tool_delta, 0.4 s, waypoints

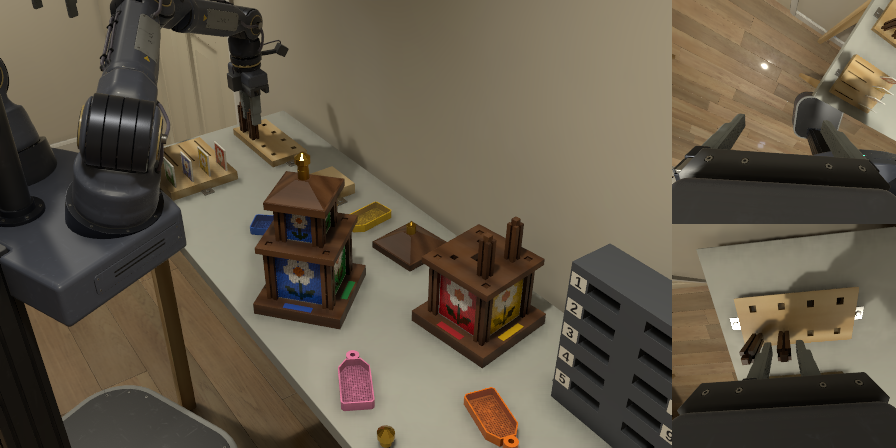R -224 812 1673, 0 100 0, 53 0 -85, 34. L -636 551 1711, 0 100 0, 82 0 -57, 110. Base. Camera 885, -2 56 83, 100 4 0

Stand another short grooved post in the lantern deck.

R500500500500500500474 L500500500 B500500500
